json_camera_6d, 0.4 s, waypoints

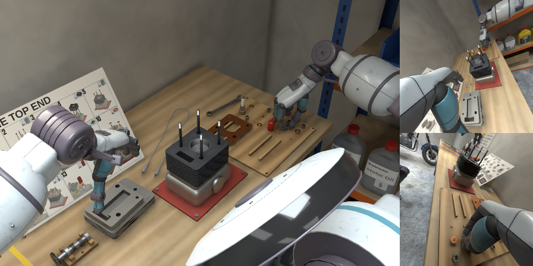R 286 -29 1480, 2 76 65, -96 19 -20, 0, tips 22 45 153, 24 73 155, 8 54 88. L -186 104 1025, 1 76 65, -28 62 -73, 119, tips 21 31 142, 30 -147 143, 6 -148 143. Base. Camera 1786, -1 -76 -65
{"right": {"position": [0.286, -0.029, 1.480], "rotation": [0.276, 0.620, -0.734, -0.961, 0.190, -0.200], "gripper": 0.000, "thumb": [0.022, 0.045, 0.153], "index": [0.024, 0.073, 0.155], "middle": [0.008, 0.054, 0.088]}, "left": {"position": [-0.186, 0.104, 1.025], "rotation": [0.960, 0.176, -0.216, -0.279, 0.622, -0.731], "gripper": 0.119, "thumb": [0.021, 0.031, 0.142], "index": [0.030, -0.147, 0.143], "middle": [0.006, -0.148, 0.143]}, "base": [0.000, 0.000, 0.000]}

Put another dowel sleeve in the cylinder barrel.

{"right": {"position": [0.286, -0.031, 1.478], "rotation": [0.276, 0.620, -0.734, -0.961, 0.190, -0.200], "gripper": 0.000, "thumb": [0.022, 0.050, 0.151], "index": [0.025, 0.067, 0.153], "middle": [0.008, 0.054, 0.082]}, "left": {"position": [-0.186, 0.104, 1.026], "rotation": [0.960, 0.176, -0.216, -0.279, 0.622, -0.731], "gripper": 0.119, "thumb": [0.022, 0.031, 0.141], "index": [0.030, -0.147, 0.143], "middle": [0.006, -0.148, 0.143]}, "base": [0.000, 0.000, 0.000]}
